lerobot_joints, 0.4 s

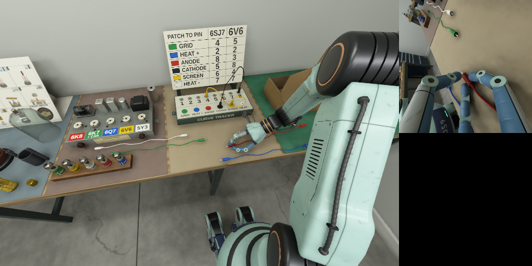R joints 27 34 113 52 69 19, 359 -13 17, -4 79 -61, 3 -61 -79, 17, tips 0 -17 146, 14 7 145, -14 7 145. Torso joints 205. Base. Head -10 56. Camera 46 198 621, 55 -10 -83, -17 -98 0
{"j1.pos": 27.3, "j2.pos": 34.4, "j3.pos": 113.1, "j4.pos": 51.8, "j5.pos": 69.2, "j6.pos": 19.0, "grip.pos": 12, "thumb_x.pos": 0.0, "thumb_y.pos": -17.3, "thumb_z.pos": 145.8, "index_x.pos": 14.0, "index_y.pos": 7.4, "index_z.pos": 145.4, "middle_x.pos": -14.3, "middle_y.pos": 7.5, "middle_z.pos": 145.2, "t1.pos": 204.8, "forward.pos": 0.0, "left.pos": 0.0, "turn_left.pos": 0.0, "pan.pos": -10.0, "tilt.pos": 56.0}

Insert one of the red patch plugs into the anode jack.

{"j1.pos": 27.2, "j2.pos": 34.5, "j3.pos": 113.1, "j4.pos": 51.9, "j5.pos": 69.1, "j6.pos": 19.0, "grip.pos": 18, "thumb_x.pos": 0.0, "thumb_y.pos": -18.9, "thumb_z.pos": 146.7, "index_x.pos": 19.2, "index_y.pos": 11.3, "index_z.pos": 147.5, "middle_x.pos": -18.1, "middle_y.pos": 10.9, "middle_z.pos": 147.4, "t1.pos": 204.8, "forward.pos": -0.1, "left.pos": 0.0, "turn_left.pos": 0.0, "pan.pos": -9.9, "tilt.pos": 56.0}
